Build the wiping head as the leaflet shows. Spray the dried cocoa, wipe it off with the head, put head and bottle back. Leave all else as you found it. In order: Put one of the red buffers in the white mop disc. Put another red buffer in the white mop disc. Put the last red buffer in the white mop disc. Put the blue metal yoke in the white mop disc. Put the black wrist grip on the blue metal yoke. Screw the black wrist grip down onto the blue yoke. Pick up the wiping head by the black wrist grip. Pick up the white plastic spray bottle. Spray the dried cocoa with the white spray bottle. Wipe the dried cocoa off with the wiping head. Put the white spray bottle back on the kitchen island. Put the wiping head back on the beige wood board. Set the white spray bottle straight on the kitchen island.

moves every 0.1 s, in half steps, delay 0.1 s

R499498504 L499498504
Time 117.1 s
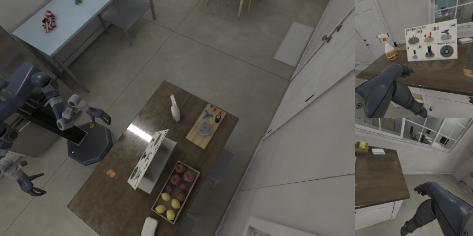C567 R269802272528596509534499406096t515488623i521606624m504606625r487607622l472604602e181794277 L341814376510589456401512503096t515512623i521394624m504394625r487393622l472396602e261829385

R499494504 L499496504
R498484502e500486500 L498486502e500486500
R498472502e500474500 L498472502e498472502
R497460504e500462500 L497460504e500462502
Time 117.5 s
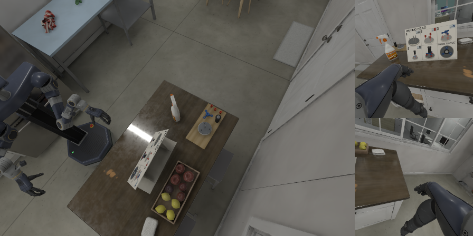C567 R269798271528596510534500406096t515488623i521606624m504606625r487607622l472604602e181791277 L341811376510589456401512503096t515512623i521394624m504394625r487393622l472396602e261826385

R499452506e504456499 L499452504e504456499
R499446504e506452497 L499446504e507450495
R500452502e504456499 L499452504e503454496
R500458502e500460500 L500460502e500460500
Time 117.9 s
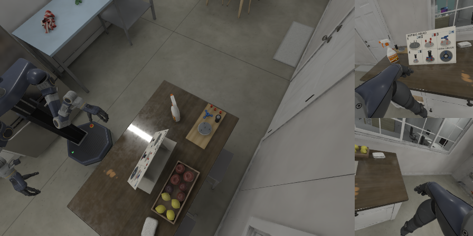C567 R269788272527596510534500406096t515488623i521606624m504606625r487607622l472604602e182781276 L341800377510589456401512502096t515512623i521394624m504394625r487393622l472396602e262815385

R499460504e500460500 L500462502e500462500
R497458504e502462500 L499460504e500462500
R497458504e502462500 L499460504e500460500
R499460504e502462500 L497460504e500462500
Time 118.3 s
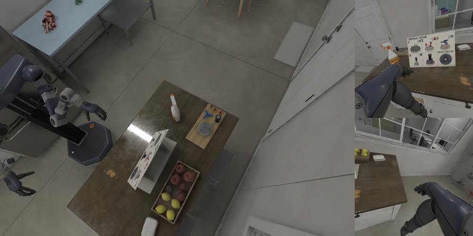C567 R269779272527596510534500406096t515488623i521606624m504606625r487607622l472604602e181772276 L342791376510589456401512502096t515512623i521394624m504394625r487393622l472396602e262806385

R500462502e502462500 L497462504e500464500
R500462502e502464500 L499462504e500462500
R499460504e502462500 L500462502e500462500
R499460504e500462500 L500462502e500464502
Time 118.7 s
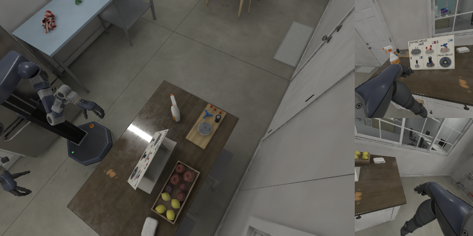C567 R269770272527596510534500406096t515488623i521606624m504606625r487607622l472604602e181764276 L341783376510589456401512502096t515512623i521394624m504394625r487393622l472396602e262798385

R497466504e498466502 L499466504e495466503
R497476504e498474502 L499476504e493474505
L497490504e495488503
hold
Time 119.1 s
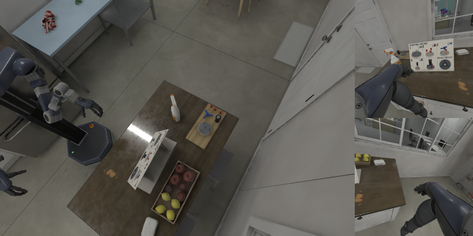C567 R269765272528596510534500406096t515488623i521606624m504606625r487607622l472604602e181758277 L341778377510589456401512502096t515512623i521394624m504394625r487393622l472396602e261793386

hold
hold
R499496504
R499498506 L499502504498502500500
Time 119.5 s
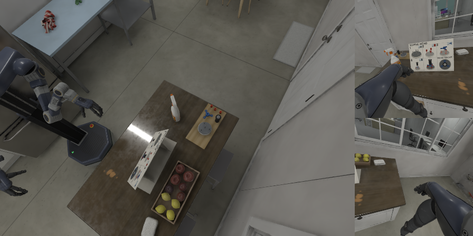C567 R269765272527596510534500406096t515488623i521606624m504606625r487607622l472604602e181758277 L341778376510589456401512503096t515512623i521394624m504394625r487393622l472396602e261793386

R503510519498496498500 L499526508492510503500
R510526534499492494500 L500558514485522504500
R514542546499488490500 L500586526477534507500
R519552555497484490500 L497598540470542510500
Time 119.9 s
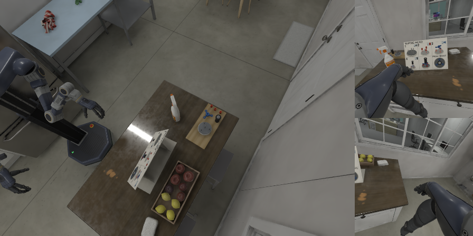C567 R271771277531594511539498408096t515488623i521606624m504606625r487607622l472604602e180764278 L341790378499584446402510517096t515512623i521394624m504394625r487393622l472396602e261799391

R520556561498484488500e489554519 L487574563468546510500
R520556561500484488500 L478540584469544508500
R515546551499486490500 L475504577477530503500
R511534540499488492500 L479476562488516500500e542510544
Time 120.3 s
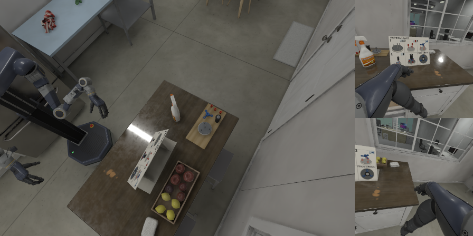C567 R276783290537592514549493413096t515488623i521606624m504606625r487607622l472604602e178776283 L337800393477571433411512543096t515512623i521394624m504394625r487393622l472396602e272802399

R508530533499490494500 L481466552494510499500e526544590
R508532533499492494500 L478470545498504500500e507560610
R513538540499490492500 L471472534507490495500e487546583
R514542546499488490500 L472478516516476490500e465534550
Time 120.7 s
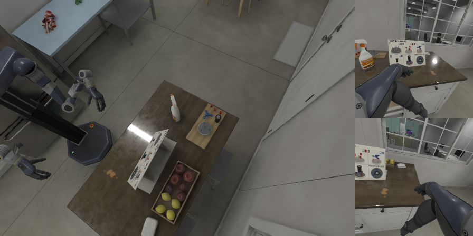C567 R279791298541590516556489418096t515488623i521606624m504606625r487607622l472604602e176784287 L332793402478572434411514544096t515512623i521394624m504394625r487393622l472396602e273812418

R512542544499488492500 L484508482520470489500e435534531
R511536536499488492500 L496536455519472491500
R510530530499490492500 L500542454517476492500
R507524525499494494500 L503534466511482493500
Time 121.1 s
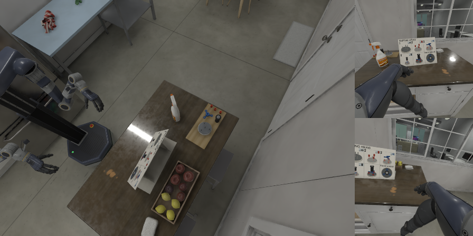C567 R282799306545587519562485423096t515488623i521606624m504606625r487607622l472604602e174793294 L331798396497582443405515527096t515512623i521394624m504394625r487393622l472396602e258819425

R504512517 L502518484505492495500
hold
hold
hold
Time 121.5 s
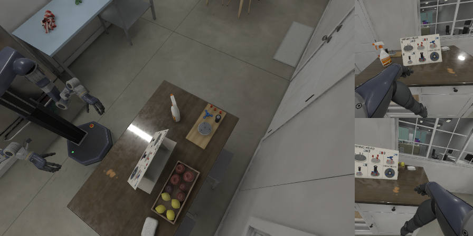C567 R283801308546586520562484424096t515488623i521606624m504606625r487607622l472604602e174794296 L331801393501583444404517524096t515512623i521394624m504394625r487393622l472396602e254820427

hold
hold
R496498501 L497498504
R495498503 L497498506
hold
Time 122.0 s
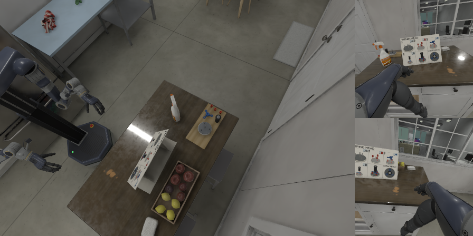C567 R282801308546586520562484423096t515488623i521606624m504606625r487607622l472604602e173794296 L331801393501583444404517524096t515512623i521394624m504394625r487393622l472396602e254820427

hold
R498498502
B500501500
B501504499
B502508499
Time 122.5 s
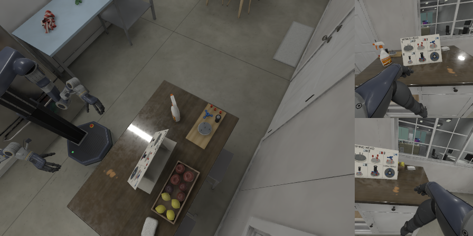C567 R282801308546586520562484423096t515488623i521606624m504606625r487607622l472604602e174794296 L331801394501583444404517524096t515512623i521394624m504394625r487393622l472396602e254820428

B502511498
L501500506 B503515497
B504519497
B504523496
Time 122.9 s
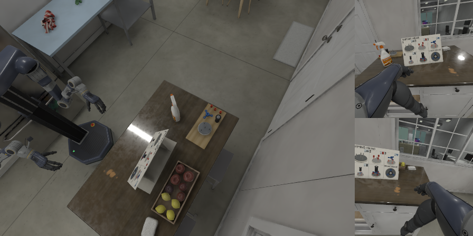C567 R285801312546586519562484423096t515488623i521606624m504606625r487607622l472604602e177794302 L335801397500583444405517525096t515512623i521394624m504394625r487393622l472396602e259820433

B505527495
B506530495
B507533495
B507536494
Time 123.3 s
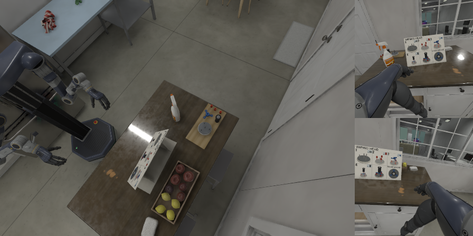C567 R291801321547586519561484422096t515488623i521606624m504606625r487607622l472604602e184794313 L342801405499583444405517526096t515512623i521394624m504394625r487393622l472396602e268820442

B508540493
B508543492
B509546492
B510549492
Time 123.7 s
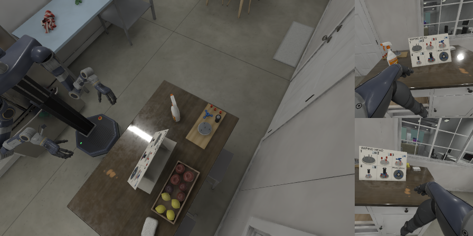C567 R301801333547586518559484421096t515488623i521606624m504606625r487607622l472604602e193794328 L354801417498583444406517528096t515512623i521394624m504394625r487393622l472396602e280820456

B510552491
B510554490
B511556490
B512559490
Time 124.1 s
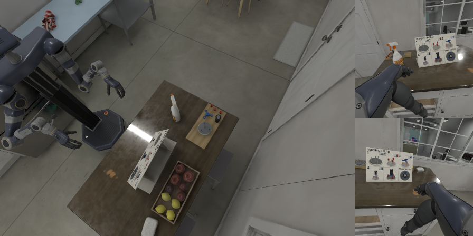C567 R314801349548586516557484419096t515488623i521606624m504606625r487607622l472604602e206794348 L369801431496583444406517531096t515512623i521394624m504394625r487393622l472396602e297820473

B513561490
B513563489
B513565489
B513567489
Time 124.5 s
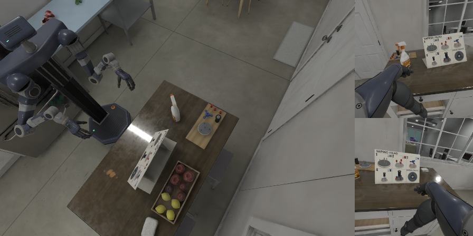C567 R330801367548586515554484417096t515488623i521606624m504606625r487607622l472604602e223794370 L388801447495583445407517534096t515512623i521394624m504394625r487393622l472396602e317820492

B514568488
B514569488
B514570488
B514571488
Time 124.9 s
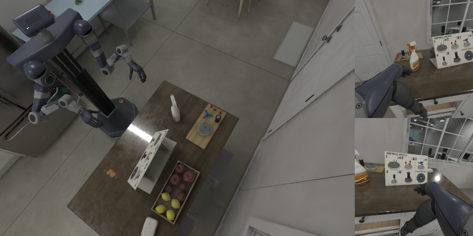C567 R348801387549586513551484415096t515488623i521606624m504606625r487607622l472604602e241794394 L409801465493583445409517537096t515512623i521394624m504394625r487393622l472396602e340820512

B515572487
B515572487
B515573487
B515573488
